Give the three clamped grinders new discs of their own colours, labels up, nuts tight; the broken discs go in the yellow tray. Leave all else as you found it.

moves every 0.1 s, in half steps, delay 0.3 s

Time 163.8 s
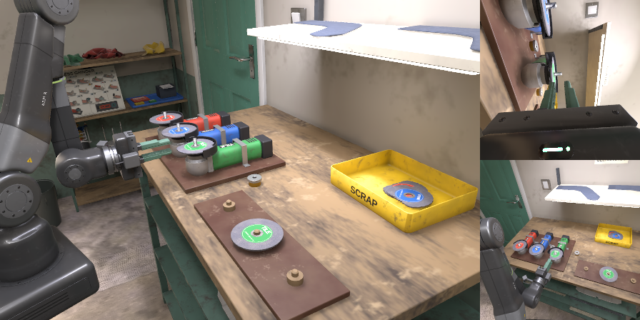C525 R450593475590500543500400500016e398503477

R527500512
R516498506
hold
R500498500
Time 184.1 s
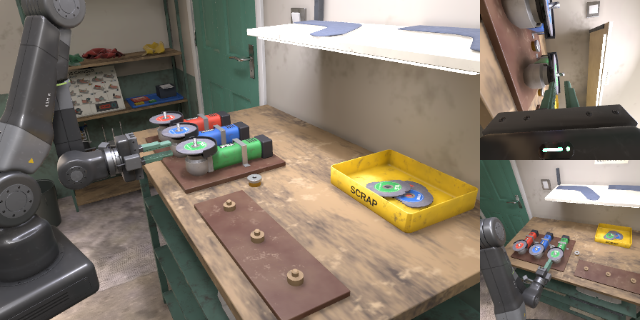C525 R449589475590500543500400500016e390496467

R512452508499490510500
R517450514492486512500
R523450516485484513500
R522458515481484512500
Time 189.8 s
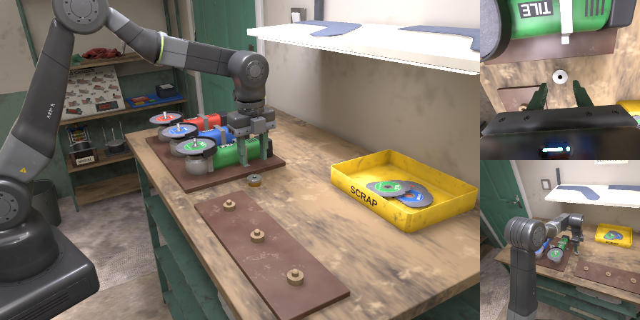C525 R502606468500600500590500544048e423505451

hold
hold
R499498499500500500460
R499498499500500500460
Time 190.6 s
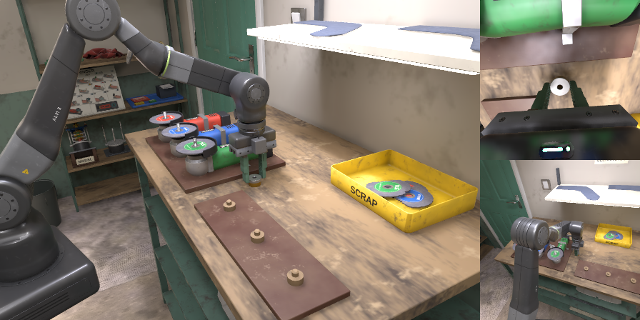C525 R502614468500600500590500544037e425507452

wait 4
R497478500
R497454500
R499420499
R497394500
R493390502500494500500
R483404506500482500500
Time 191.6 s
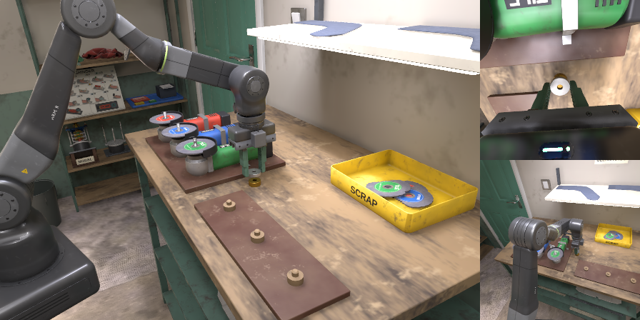C525 R502605468500600500590500544037e421504451

R461434516500456500500
R439460525500428500500
R422482531500408500500
R415494533500398500500
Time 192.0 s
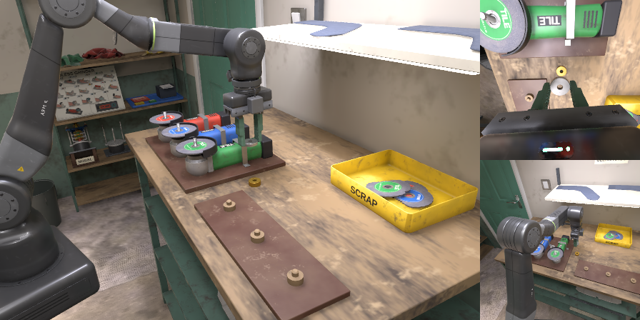C525 R498585469500600500582500557037e412498448

R412498533500396500500
R412496533500396500500
R413496531500398500500
R420500530500406500500
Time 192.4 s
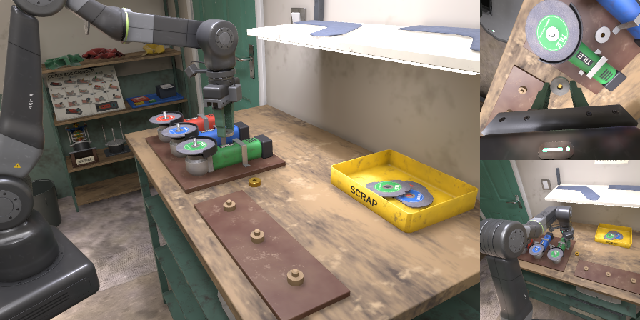C525 R481583476500600500524500597037e399492447

R443510520500434500500
R468518511500462503500
R487514505500484503500
hold
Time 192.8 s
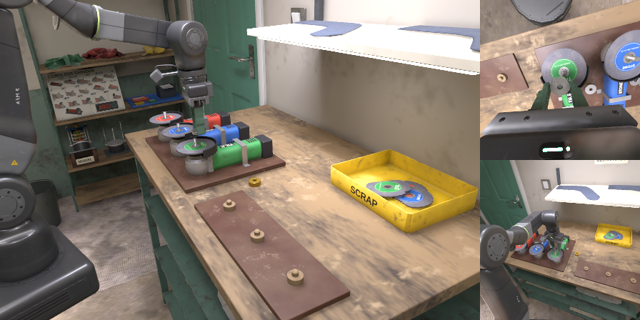C525 R465584482501600500461500592037e389489445

hold
hold
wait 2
R500498497
hold
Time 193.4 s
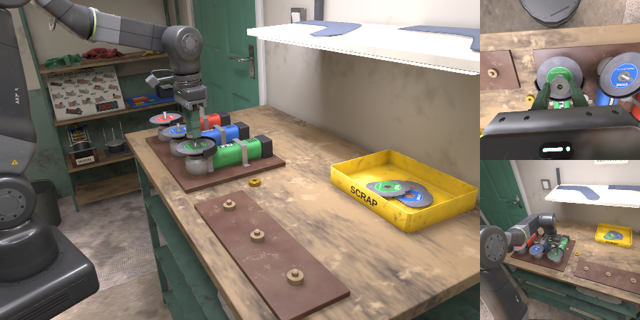C525 R464586482499600500454500589037e389489445

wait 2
R499500501497500497500
R499504501490500493500
R499506501486500492500
R499506501484498491500
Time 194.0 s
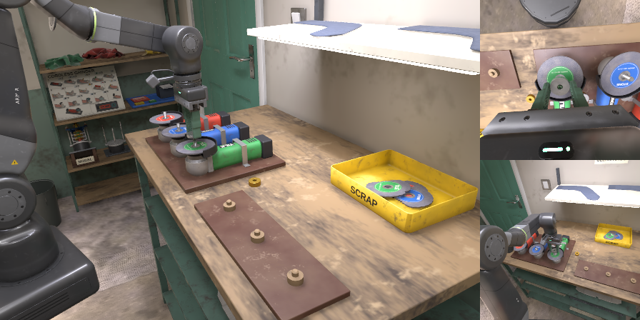C525 R464586482500600500454500589037e389489445

R499504499486498492500
R499504499493500496500
hold
R500500497
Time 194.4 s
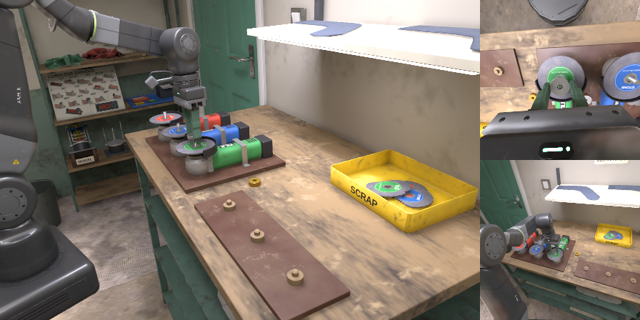C525 R464587483506599489454512588037e389489448

R500500494
hold
R500500497503500500500
R500502497509500505500
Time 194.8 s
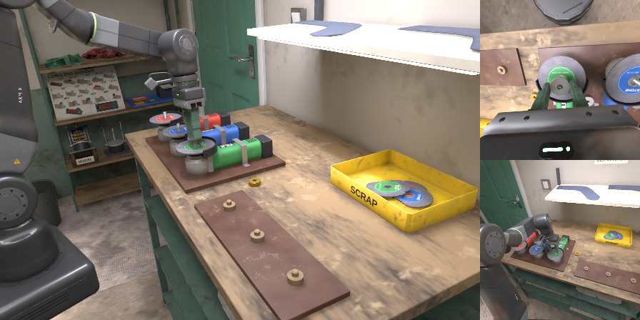C525 R464588482507599488454514588037e389490448

R500506497514500508500
R500508500517500508500
R500508500513500507500
R499508501
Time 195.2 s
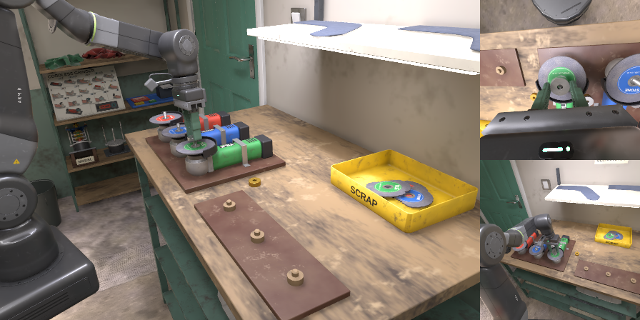C525 R464589482504600492454508588037e389489447

R497510500
R499510499501500499500
R499508499
R499508499
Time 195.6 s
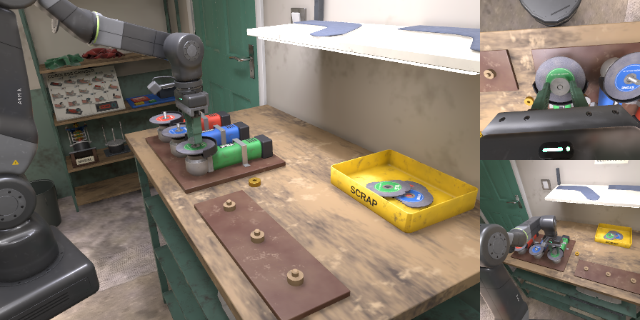C525 R464591482500600500454500589037e391490446

R497508500
hold
hold
R499500499500500500511
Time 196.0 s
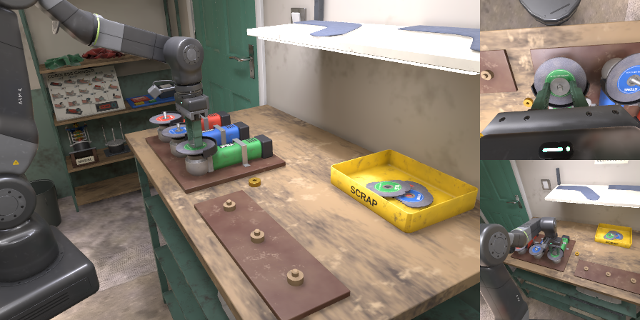C525 R464593482500600500454500589037e391490447

hold
hold
hold
R499498499
R499480499
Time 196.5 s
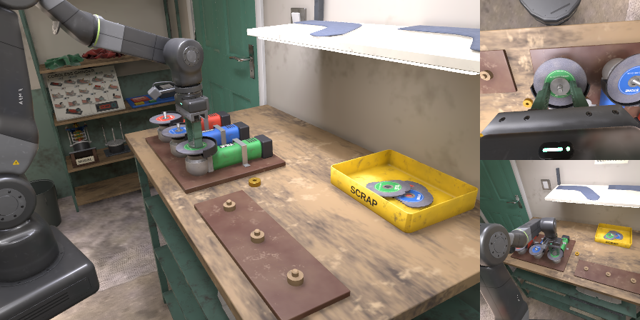C525 R464593482500600500454500589041e391490447

R500462500500498500496
R507454496500490500500
R518456492500478500500
R540472483500452500500
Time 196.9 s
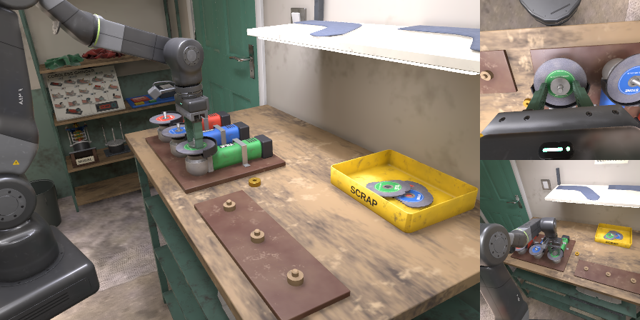C525 R464591482500600500454500589048e390489446

R564488475500424500500
R578498469500408500500
R581500466499402499500
R582500464499400499500
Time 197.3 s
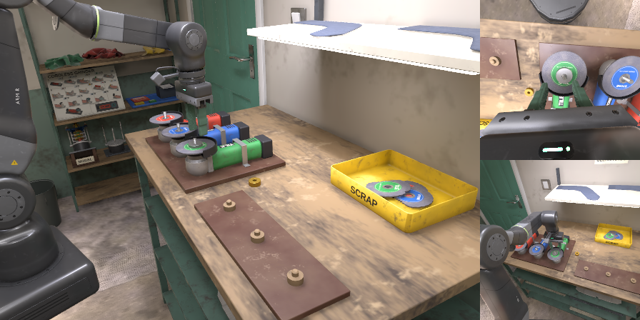C525 R471583480500600500432500574044e394490446

R584500466500400500500
R579506467501406499500
R571516471500414497500
R547526478499438499500
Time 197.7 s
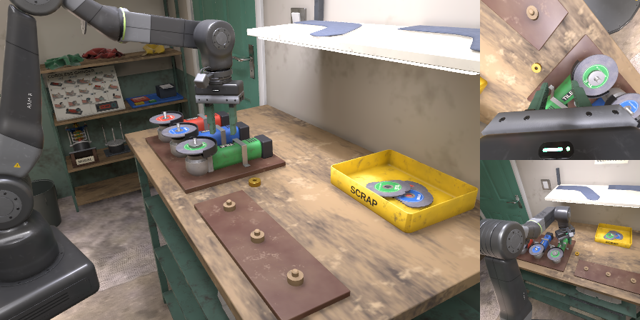C525 R488583473500600500401500511044e407495448

R524532489499466499500
R506522497
R499508499
R497500500500500500500
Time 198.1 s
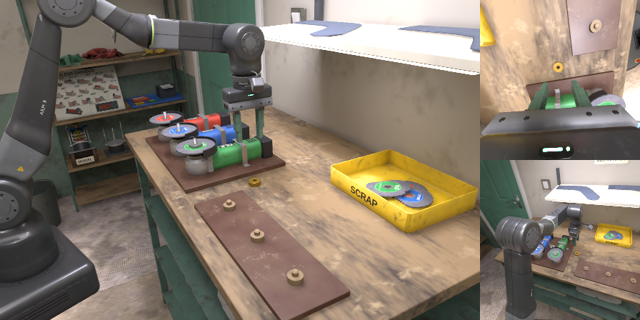C525 R502588468499600500409499459044e416500449

hold
hold
hold
hold
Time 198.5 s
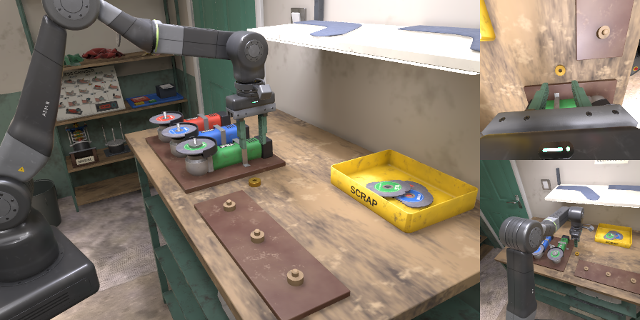C525 R502590467500600500410500456044e417501449

hold
R496498502
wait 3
R497514497
R497534497
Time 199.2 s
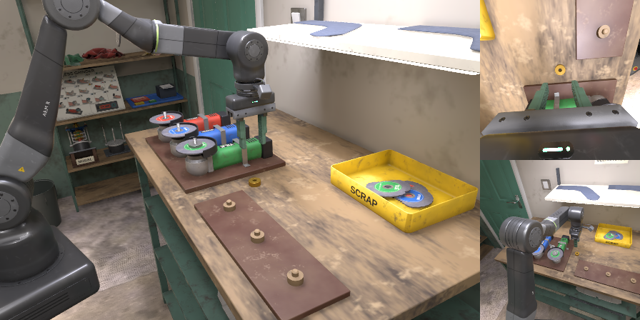C525 R502590468500600500410500456044e417501449

R499564499
R499588499
R499592499
R497578500
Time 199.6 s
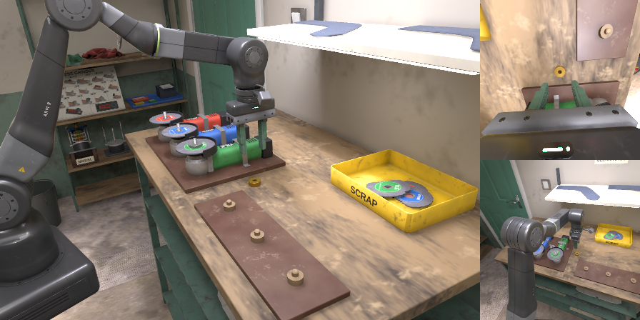C525 R502598467500600500410500456044e419502450

R497554500501500499500
R497534500
R496516499
R497504500
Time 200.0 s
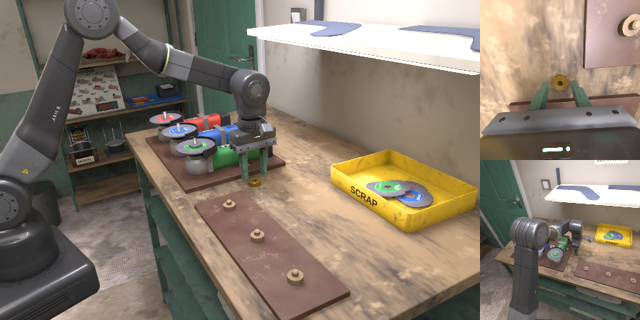C525 R502614467500600500410500456044e425507452

hold
R500496500500500500460
R499498499500500500460
R497498500500500500460
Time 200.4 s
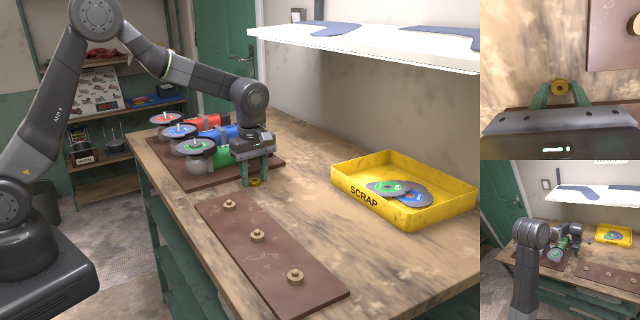C525 R502617467500600500410500456044e426507453

R497498500500500500464
hold
hold
hold
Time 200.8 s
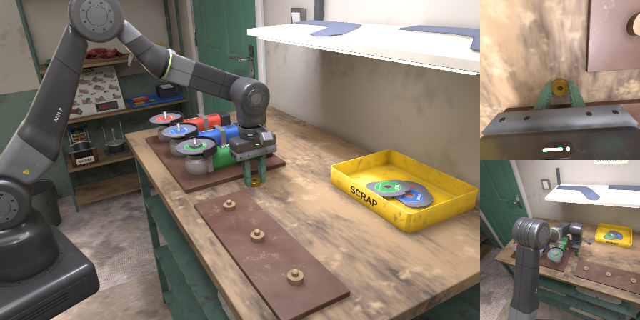C525 R502617467500600500410500456031e426507453

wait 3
R497478500
R497454500
R497420500
R497394500
R494382500500496500500
R489392503500490500500
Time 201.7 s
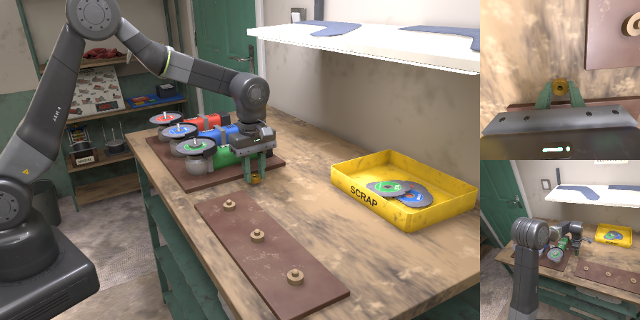C525 R502611467500600500410500456031e422505451

R469420512500468500500
R446450520500442500500
R423474530500418500500
R411490534500402500500
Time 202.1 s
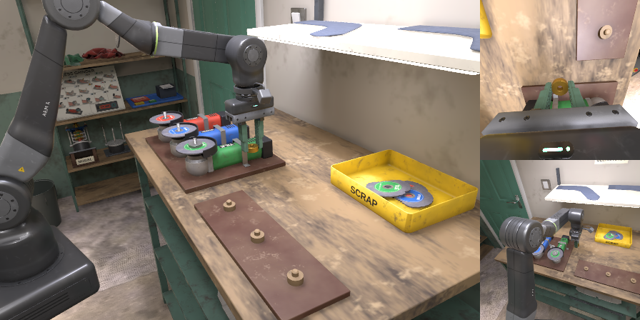C525 R501588468500600500413500451031e413499448

R407496536500396500500
R407496536500396500500
R409496536500400500500
R418500533500408500500
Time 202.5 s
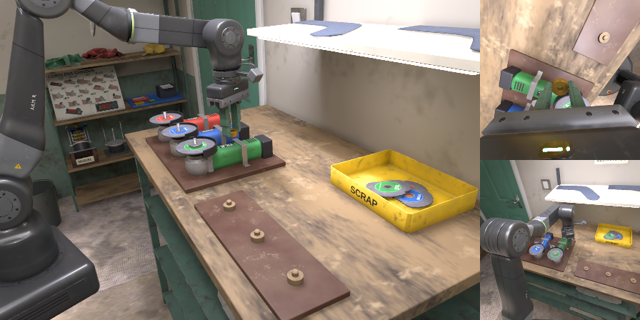C525 R484583474500600500458500409031e400492447

R441508522500434500500
R468518511501462501500
R487514505501484501500
hold
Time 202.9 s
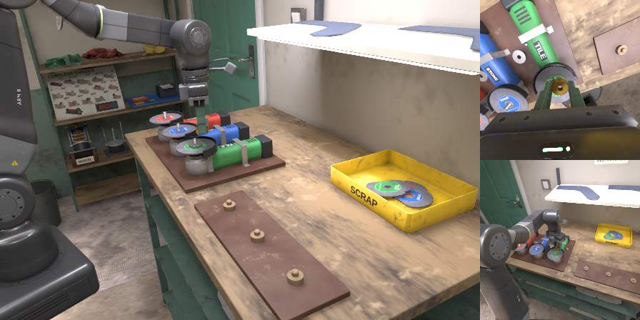C525 R467583481501600500527500404031e389489445

R499498499
hold
hold
hold
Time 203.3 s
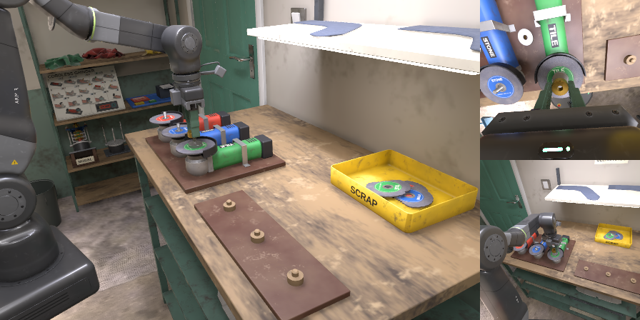C525 R464586482500600500537500407031e388489445

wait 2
R501500499
hold
R499498499
hold
R497500500504500501500
R499504499510500504500
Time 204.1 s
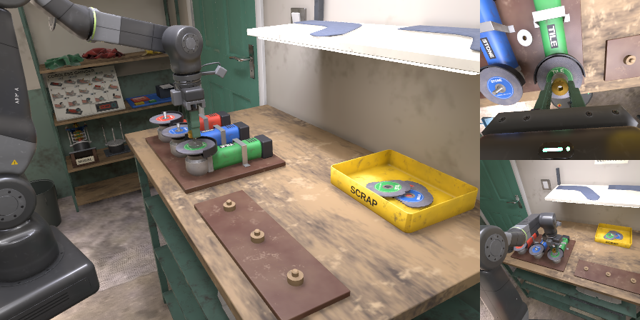C525 R464586482500600500537500407031e389489445

R500506497514500505500
R499504499517500508500
R499502499514500505500
R499502499
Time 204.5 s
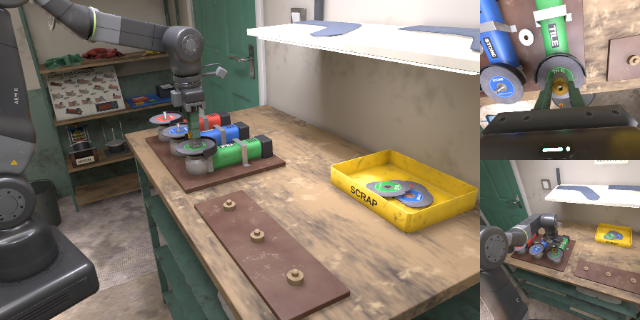C525 R464587482498600507537507407031e389489444

R497502500
R497502503
R497500503
R497500503
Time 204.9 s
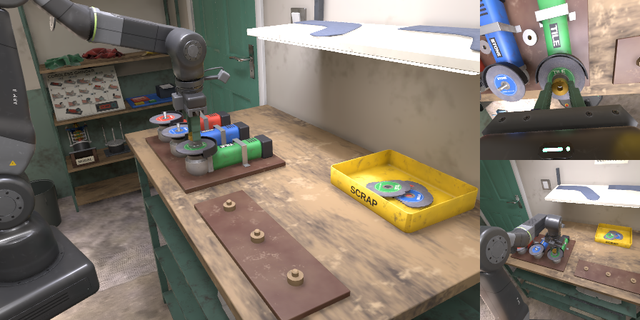C525 R464587482495599513536514408031e390489443

R497500503497500500500
R499502501490500496500
R497506500484500494500
R499506499484500494500
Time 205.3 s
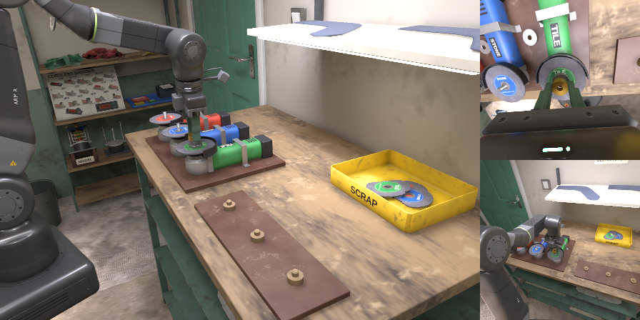C525 R464588482496599512537512408031e390489443

R499506499488500495500
R499504499494500497500
R499502499
hold
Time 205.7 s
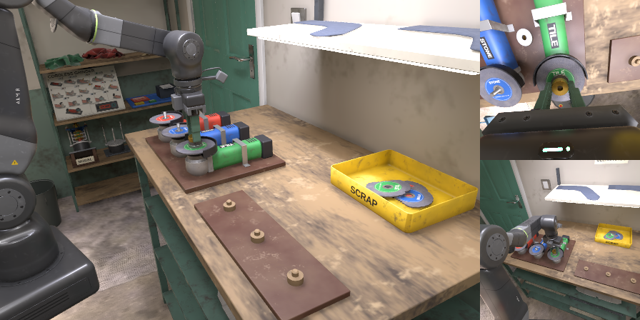C525 R464589482500600501537501407031e390489446

hold
R499500499500546500500
R499500499500592500500
R499500499500612500500
R499500499500612500500
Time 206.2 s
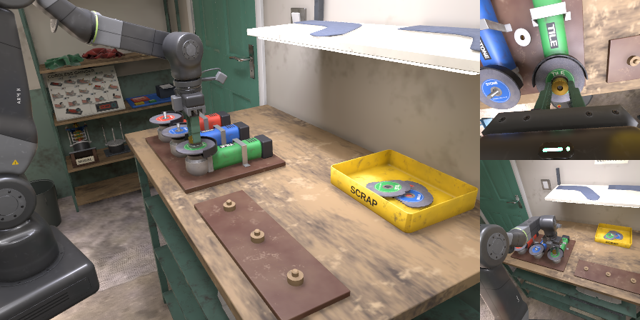C525 R464590482500600500534500406030e390489446

R499500499500612500500
R499500499500614500500
R499500499500614500500
R499500499500612500500
